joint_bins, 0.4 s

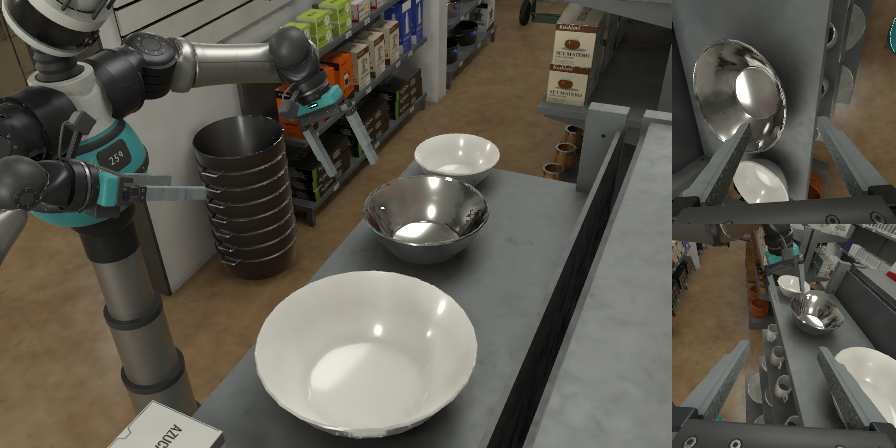R joints 25 55 5 139 -73 73 -20, 304 -83 254, 28 85 -44, 96 -24 14, 80. L joints 61 58 -43 126 -113 105 -30, 413 229 148, 41 5 -91, -90 -12 -42, 78. Torso joints 538. Camera 937 -684 749, -43 70 -57, 87 48 -8

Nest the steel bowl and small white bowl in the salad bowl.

127 128 129 128 128 128 128 255 112 127 106 108 101 93 118 134 128
